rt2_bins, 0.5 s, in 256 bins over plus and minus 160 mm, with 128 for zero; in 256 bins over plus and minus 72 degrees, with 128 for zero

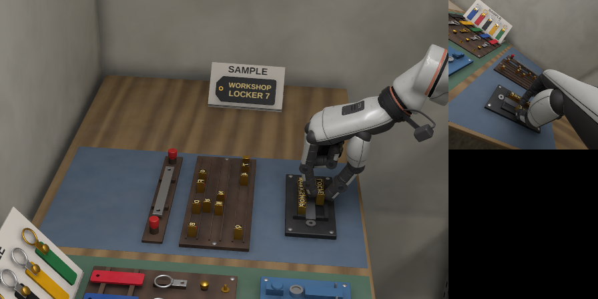R 453 -164 45, 14 5 -99, 96 25 14, 0, tips 21 51 176, 23 82 178, 9 63 90, -15 60 80, -31 59 72. Base. Camera 170 947 799, 34 -79 -51, -91 -41 3

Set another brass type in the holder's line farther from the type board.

0 129 126 123 128 128 128 255 128 128 128 128 128 128 128 128 128 128 128 128 128 128 128 128 128 128
